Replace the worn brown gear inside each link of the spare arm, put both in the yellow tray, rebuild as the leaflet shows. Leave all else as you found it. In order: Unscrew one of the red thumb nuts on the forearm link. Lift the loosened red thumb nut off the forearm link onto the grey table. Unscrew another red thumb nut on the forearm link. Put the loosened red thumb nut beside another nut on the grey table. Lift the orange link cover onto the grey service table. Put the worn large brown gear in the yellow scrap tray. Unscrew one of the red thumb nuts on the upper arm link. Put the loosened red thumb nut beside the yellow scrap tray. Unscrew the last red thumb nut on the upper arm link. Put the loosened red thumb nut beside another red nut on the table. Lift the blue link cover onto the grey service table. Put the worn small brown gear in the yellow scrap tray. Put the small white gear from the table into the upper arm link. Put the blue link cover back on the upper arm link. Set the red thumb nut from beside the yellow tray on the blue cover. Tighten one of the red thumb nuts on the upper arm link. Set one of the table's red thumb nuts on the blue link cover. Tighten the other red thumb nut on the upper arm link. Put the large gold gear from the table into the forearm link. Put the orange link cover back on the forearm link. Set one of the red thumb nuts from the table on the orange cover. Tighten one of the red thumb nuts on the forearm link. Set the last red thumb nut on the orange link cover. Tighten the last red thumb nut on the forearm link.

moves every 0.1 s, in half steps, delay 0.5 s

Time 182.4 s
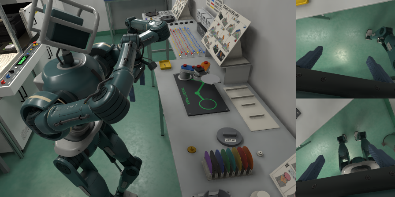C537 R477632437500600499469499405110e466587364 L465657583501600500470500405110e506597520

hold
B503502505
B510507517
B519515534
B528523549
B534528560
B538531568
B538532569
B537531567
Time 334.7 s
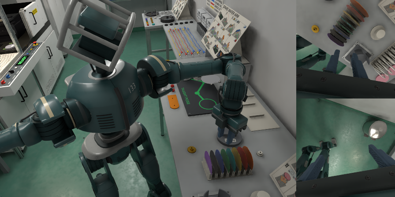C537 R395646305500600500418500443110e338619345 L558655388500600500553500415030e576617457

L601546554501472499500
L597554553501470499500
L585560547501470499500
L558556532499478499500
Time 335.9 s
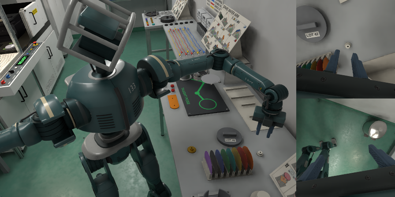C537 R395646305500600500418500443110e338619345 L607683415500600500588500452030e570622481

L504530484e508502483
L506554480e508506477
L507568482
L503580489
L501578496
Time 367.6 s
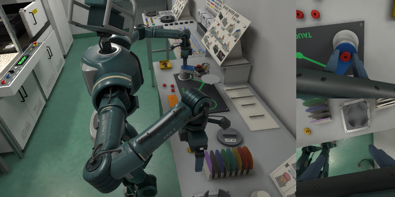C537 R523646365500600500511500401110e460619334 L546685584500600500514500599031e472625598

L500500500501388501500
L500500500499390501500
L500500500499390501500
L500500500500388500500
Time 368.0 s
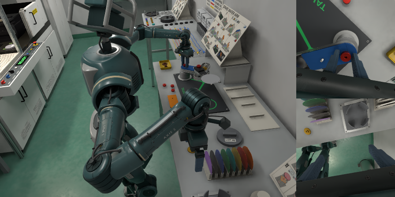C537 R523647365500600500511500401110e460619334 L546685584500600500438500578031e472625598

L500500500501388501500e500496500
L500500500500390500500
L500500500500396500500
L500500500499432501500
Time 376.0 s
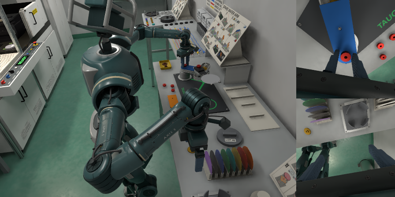C537 R523646365500600500511500401110e460619334 L546685584500600500426500433031e472625598

hold
hold
L500500500
hold
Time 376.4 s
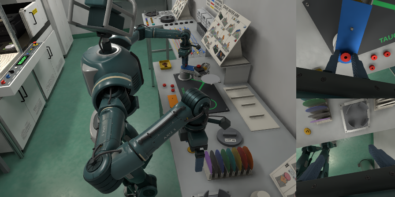C537 R523646365500600500511500401110e460619334 L546685584500600500449500414031e472625598

hold
L500500500500526500500
L500500500500568500500
L500500500500600500500
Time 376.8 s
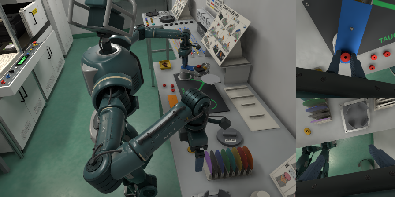C537 R523646365500600500511500401110e460619334 L546685584500600500449500414024e472625598

L500500500499610499500
L500500500499612499500
L500500500501610499500
L500500500501610499500e496494501
L501500501500612497500
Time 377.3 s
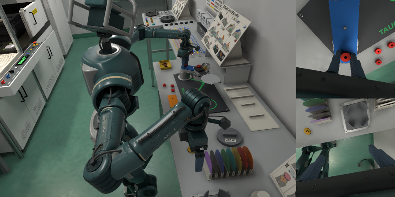C537 R523646365500600500511500401110e460619334 L546685584500600500431500428023e472625598

L501500501499612499500
L501500501499612499500
L501500501499612499500
L501500501500610497500
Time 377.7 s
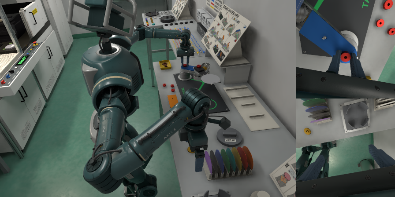C537 R523646365500600500511500401110e460619334 L546685584499600500400499510023e472626598

L501500501500612497500
L503500500499612499500e496492501
L503500500499612499500
L501500499499612499500
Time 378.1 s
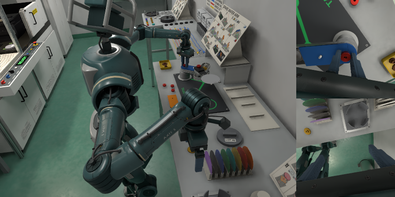C537 R523646365500600500511500401110e460619334 L546685584499600500432499573023e472625598

L501500499499610499500
L501500499500612500500
L501500499500612500500
L501500499499612499500
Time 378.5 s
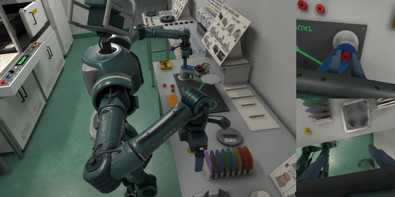C537 R523646365500600500511500401110e460619334 L546685584500600500517500599023e472625598

L501500499499612499500
L501500499499612499500e503494500
L501500499500612497500
L501500499500612497500
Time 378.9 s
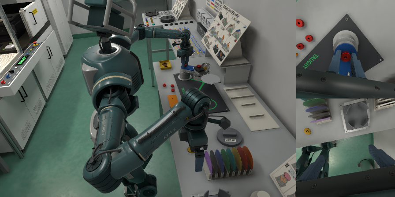C537 R523646365500600500511500401110e460619334 L546685584500600500577500564023e472625598

L501500499499612499500
L500500500500612500500
L500500500499612499500
L500500500499612499500
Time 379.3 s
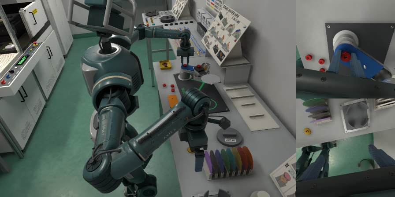C537 R523646365500600500511500401110e460619334 L546685584499600500597501477023e472624598

L500500500500586500500
L500500500500542500500
hold
hold
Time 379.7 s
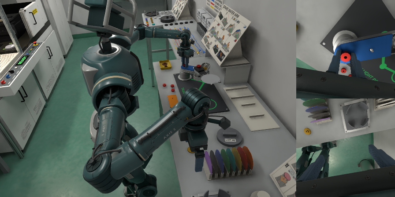C537 R523646365500600500511500401110e460619334 L546685584500600500549501413023e472624598

L500500500500500500510
L500500500500500500508
hold
hold
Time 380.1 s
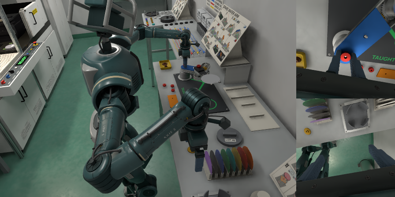C537 R523646365500600500511500401110e460619334 L546685584500600500502500400023e472625598

L500500500500492500500
L500500500500454500500e496494501
L500500500500412500500
L500500500500392500500
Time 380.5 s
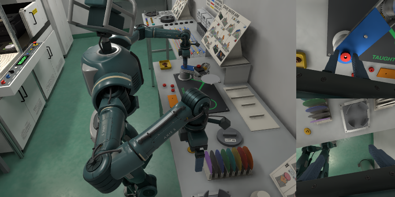C537 R523646365500600500511500401110e460619334 L546685584500600500502500400031e472625598

L500502500500388500500
L500500500500390500500
L500498500500390500500
L500500500500390500500e503496500
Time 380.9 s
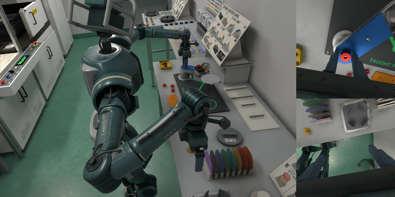C537 R523646365500600500511500401110e460619334 L546685584500600500515500401031e472624598

L500500500499388501500
L500500500500386500500
L500500500500388500500
L500500500500390500500
